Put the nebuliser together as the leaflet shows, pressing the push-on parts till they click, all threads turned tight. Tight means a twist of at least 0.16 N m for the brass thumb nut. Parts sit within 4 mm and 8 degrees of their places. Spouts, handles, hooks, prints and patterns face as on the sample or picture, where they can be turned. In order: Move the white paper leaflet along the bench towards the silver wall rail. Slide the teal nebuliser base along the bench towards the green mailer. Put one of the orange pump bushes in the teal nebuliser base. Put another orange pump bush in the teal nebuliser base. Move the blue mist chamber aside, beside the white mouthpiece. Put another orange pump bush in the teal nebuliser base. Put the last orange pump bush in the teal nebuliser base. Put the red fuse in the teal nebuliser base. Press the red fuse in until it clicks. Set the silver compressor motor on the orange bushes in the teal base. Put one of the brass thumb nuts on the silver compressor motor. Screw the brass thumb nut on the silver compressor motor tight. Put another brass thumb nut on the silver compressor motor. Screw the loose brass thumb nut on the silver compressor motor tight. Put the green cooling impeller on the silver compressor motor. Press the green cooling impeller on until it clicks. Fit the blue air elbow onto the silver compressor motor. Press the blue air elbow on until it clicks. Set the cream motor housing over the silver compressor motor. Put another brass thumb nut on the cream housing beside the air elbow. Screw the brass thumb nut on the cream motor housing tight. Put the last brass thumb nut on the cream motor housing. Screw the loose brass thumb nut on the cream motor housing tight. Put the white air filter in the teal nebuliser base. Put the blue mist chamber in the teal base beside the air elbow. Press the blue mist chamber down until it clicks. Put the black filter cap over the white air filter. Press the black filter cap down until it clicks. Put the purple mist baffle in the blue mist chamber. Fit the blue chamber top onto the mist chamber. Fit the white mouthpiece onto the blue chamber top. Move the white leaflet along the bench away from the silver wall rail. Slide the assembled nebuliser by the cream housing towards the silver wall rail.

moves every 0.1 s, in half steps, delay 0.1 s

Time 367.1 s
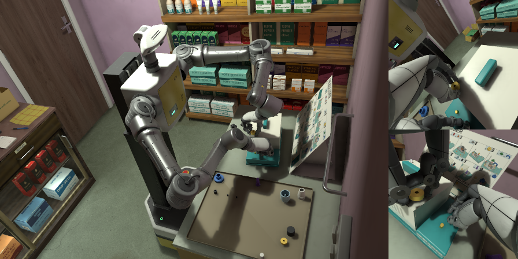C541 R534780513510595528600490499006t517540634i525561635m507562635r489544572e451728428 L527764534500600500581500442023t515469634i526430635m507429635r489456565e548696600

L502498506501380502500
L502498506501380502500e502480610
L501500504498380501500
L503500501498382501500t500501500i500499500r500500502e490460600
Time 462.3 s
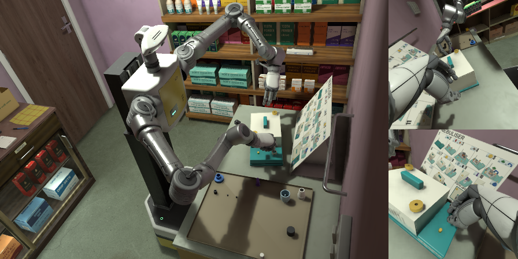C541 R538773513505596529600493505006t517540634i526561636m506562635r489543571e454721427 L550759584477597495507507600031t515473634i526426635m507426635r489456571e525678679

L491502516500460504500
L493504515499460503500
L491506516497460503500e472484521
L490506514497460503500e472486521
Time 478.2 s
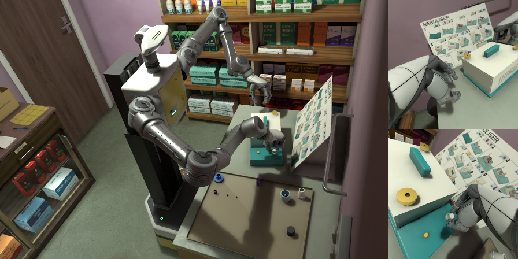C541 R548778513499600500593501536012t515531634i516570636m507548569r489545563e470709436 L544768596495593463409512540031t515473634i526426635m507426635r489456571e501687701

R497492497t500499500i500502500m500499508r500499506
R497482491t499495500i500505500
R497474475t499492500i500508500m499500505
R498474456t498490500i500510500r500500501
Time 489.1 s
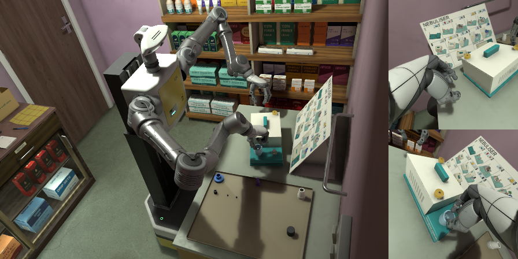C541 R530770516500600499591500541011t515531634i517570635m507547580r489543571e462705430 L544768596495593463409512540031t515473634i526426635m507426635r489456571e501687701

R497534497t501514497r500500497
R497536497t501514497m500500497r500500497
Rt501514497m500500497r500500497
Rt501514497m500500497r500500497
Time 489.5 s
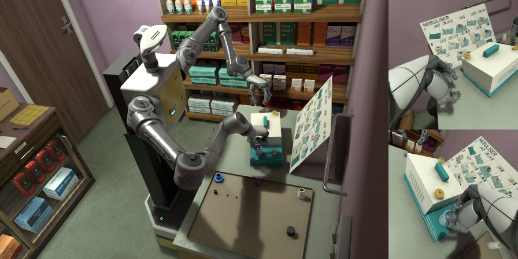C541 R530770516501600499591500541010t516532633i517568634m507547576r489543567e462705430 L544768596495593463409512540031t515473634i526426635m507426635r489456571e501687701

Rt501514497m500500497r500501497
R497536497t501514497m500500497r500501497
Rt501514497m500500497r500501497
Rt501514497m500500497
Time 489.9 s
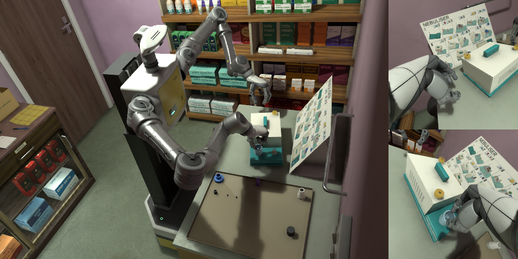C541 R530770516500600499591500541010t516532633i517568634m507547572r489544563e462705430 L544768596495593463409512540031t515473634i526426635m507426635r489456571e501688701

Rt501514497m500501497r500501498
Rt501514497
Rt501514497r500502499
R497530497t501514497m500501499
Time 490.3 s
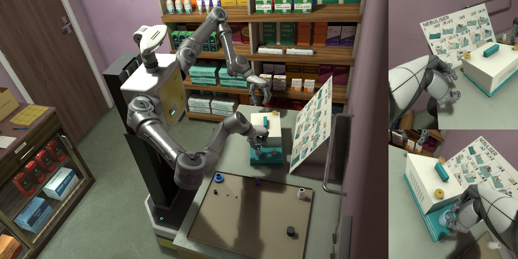C541 R530770516500600499591500541010t516532633i517568634m507548569r489545561e462705430 L544768596495593463409512540031t515473634i526426635m507426635r489456571e501688701

R497518497t501514497
R497502497t501512498i501491498m500500501r500500501
R497484497t500504499i500498499m500500502r500498505
R497476499t499495500i500506500m500500506r500499506
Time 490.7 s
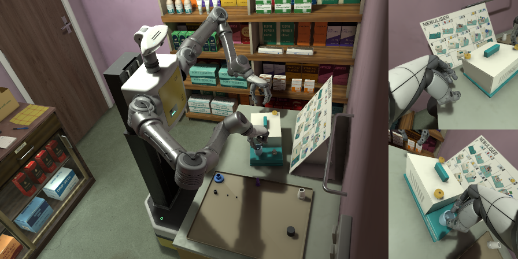C541 R530770516499600499591501541010t516533634i517568635m507548568r489547561e462705430 L545768596495593463409511540031t515473634i526426635m507426635r489456571e501688701

R496478500t498491500i499510501m500499507r500497508
Rt498490501r500498507
Rm500500503
Ri500501500m500500502
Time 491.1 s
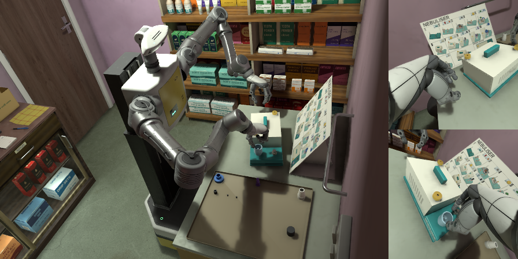C541 R530767516500600500591500541021t514525634i516577635m507547575r489543570e462703429 L544768596495593463409512540031t515473634i526426635m507426635r489456571e501687701

Rm500500502
R497498499t500499500i500501500m500500502
R499488492t500498500i500502500m500500502e497484497
R501478480m500500502e491472493
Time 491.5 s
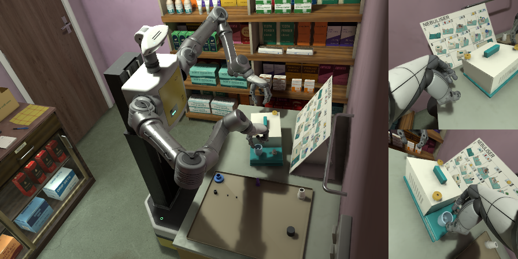C541 R530767516500600500591500541023t514524634i516578635m507547578r489543571e462703429 L544768596495593463409511540031t515473634i526426635m507426635r489456571e501687701

R504480458m500500502e473472484
R507486433e458470473
R510496407
R513496393
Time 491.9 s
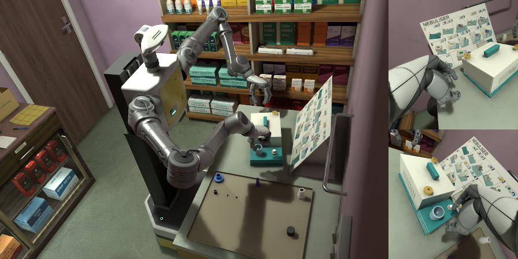C541 R532763506500600500591500541025t514523634i516579635m507547580r489543571e457697426 L544768596495593463409512540031t515473634i526426635m507426635r489456571e501687701

R515502386
R516504381
R516506381
R516508381
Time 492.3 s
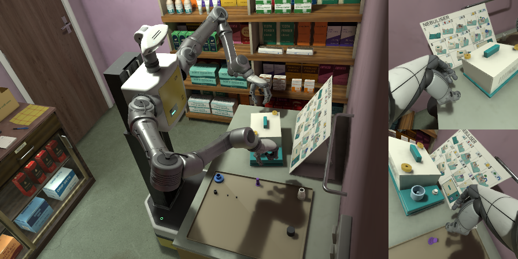C541 R535764485500600500591500541025t514523634i516579635m507547580r489543571e445691420 L544768596495593463409512540031t515473634i526426635m507426635r489456571e501687701

R516510383
R516512383e484480497
R516512383e494484500
R514514384
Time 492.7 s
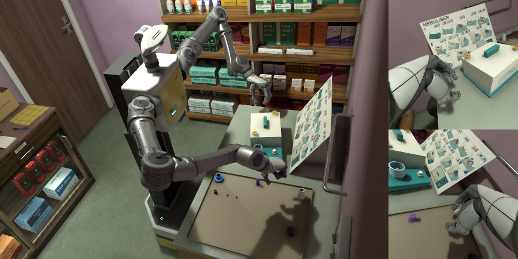C541 R539767458500600500591500541025t514523634i516579635m507547580r489543571e438687419 L544768595495593463409511540031t515473634i526426635m507426635r489456571e501687701

R515518386
R515522386
R516526387
R513530393
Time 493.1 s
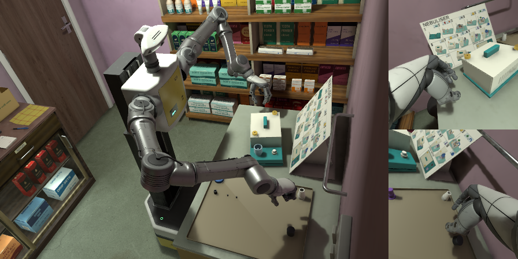C541 R542771434500600500591500540025t514523634i516579635m507547580r489543571e438688418 L544768595495593463409512540031t515473634i526426635m507426635r489456571e501687701

R512534406
R509536426
R504538454e524534508
R500534477e517524506
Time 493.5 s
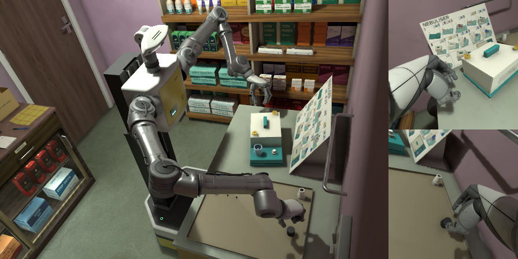C541 R545778416500600500591500541025t514523634i516579635m507547580r489543571e441697419 L544768595495593463409512540031t515473634i526426635m507426635r489456571e501687701

R500518494e510514505
Re505508502
hold
hold
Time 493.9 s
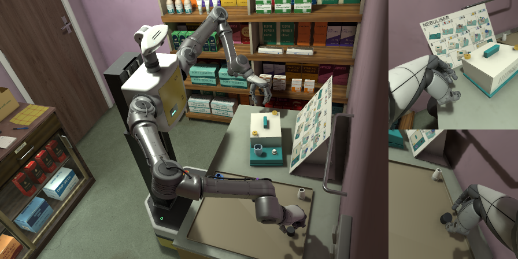C541 R545782415500600500591500541025t514523634i516579635m507547580r489543571e443700420 L544768595495593463409512540031t515473634i526426635m507426635r489456571e501687701

hold
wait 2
R499498503
hold
hold
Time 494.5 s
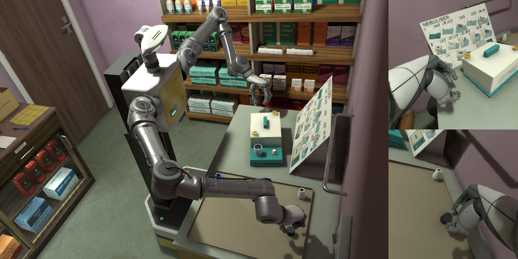C541 R545782415500600500591500540025t514523634i516579635m507547580r489543571e443700420 L544768595495593463409512540031t515473634i526426635m507426635r489456571e501687701

hold
R499512503
R501524502t500501500i500499500
R501528502t501505500i500495500
R500520500
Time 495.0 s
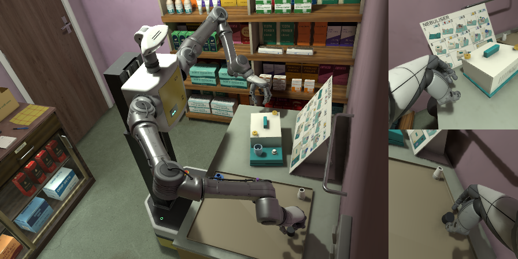C541 R545785415500600500591500541024t514523634i516579635m507547580r489543571e444702420 L544768596495593463409511540031t515473634i526426635m507426635r489456571e501687701

R498512501i500495500
Rt501503500i500495500
hold
Rt501503500i500497500
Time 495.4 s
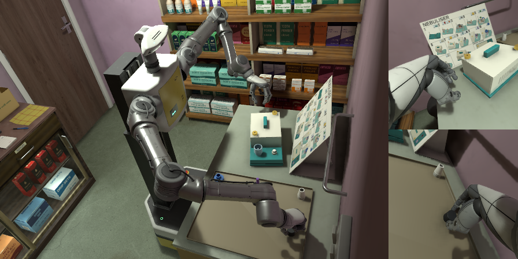C541 R546787415500600500591500541016t515528634i516573635m507547580r489543571e444704420 L544768595495593463409512540031t515473634i526426635m507426635r489456571e501687701

Ri500496499
Rt500509498i501490497m500500498r500501498
R499496503t501515496i502484495m500500496r500500497
R498484505t501516495r500500497
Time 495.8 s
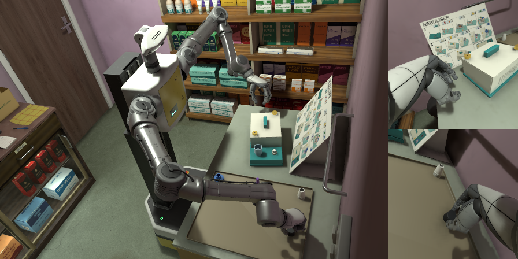C541 R546787415500600500591500541014t515529634i516571635m507547579r489544570e444704420 L544768595495593463409511540031t515473634i526426635m507426635r489456571e501687701

R498468511t501517496i502484496m500500497r500500497
R499458530t501516496i503484496m500500497r500500497e497468497
R501456553t501515496m500500497r500500497e496462500
R500458579t501516496m500500497r500501497e500456500
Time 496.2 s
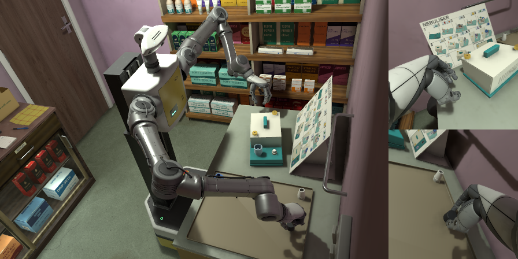C541 R546783418500600500591500540013t515530634i516570635m507548575r489544567e443700420 L544768595495593463409511540031t515473634i526426635m507426635r489456571e501687701

R500462598t501515496m500500497r500501497e503456503
R500468609502502499500t501516496m500500497r500501497e508460505
R501470613t501516496m500500497r500501497e516464509
R500476615t501515496m500501497e519474510
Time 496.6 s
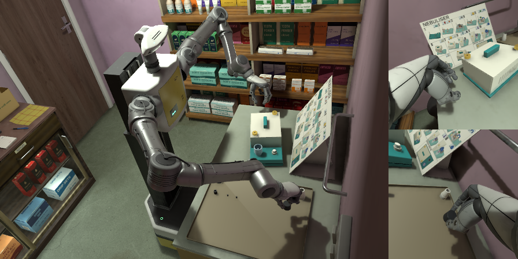C541 R546774439500600500592500540013t515530634i517570635m507548570r489545563e443691420 L544768596495593463409511540031t515473634i526426635m507426635r489456571e501687701

R500478615500502500500t501515496r500501498
R500482615t501515496i501485495r500501499
R500484615502502499500t501515496
R500486615t501515496
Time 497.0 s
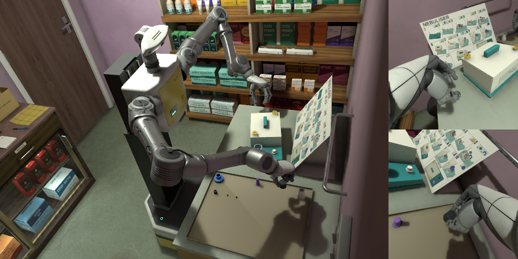C541 R547770462500600499592500539014t515530634i516570635m507549568r489546560e446687422 L544768596495593463409511540031t515473634i526426635m507426635r489456571e501687701

R500488615502502499500t501515496
R500488615t501516496
R500492615t501516496e555520528
R502494614500502500500t501516495i503484495
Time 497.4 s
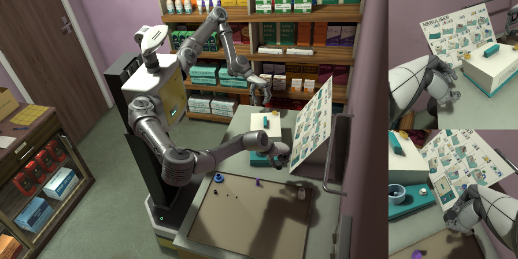C541 R547768486500600500593500538014t515530634i516570635m507549568r489546560e454692425 L544768596495593463409511540031t515473634i526426635m507426635r489456571e501687701

R501496611t501516495
R498502599t501516495
R500506579502500499500t501516496
R499510554t501516496
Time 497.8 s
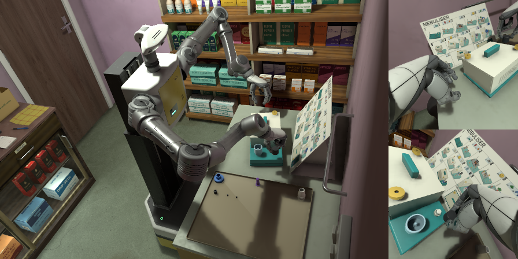C541 R548768507500600499593500537014t515530634i517570635m507549568r489546560e466696432 L545768596495593463409511540031t515473634i526426635m507426635r489456571e501687701

R499516530t501516496
R497512514t501516496
R497506503t501516496
Rt501516496
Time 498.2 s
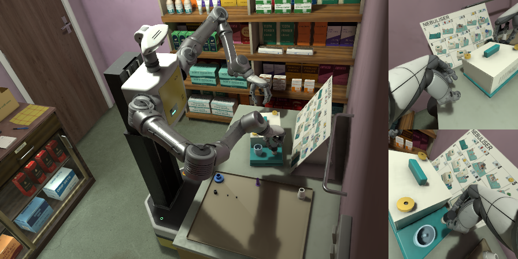C541 R548771513500600500593500537014t515529634i517570635m507549568r489546560e470701435 L544768596495593463409511540031t515473634i526426635m507426635r489456571e501687701

Rt501516496
Rt501516496
Rt501516496
R497498497t501516496
Rt501517496
Rt501517496i502485496
R497498499t502516496
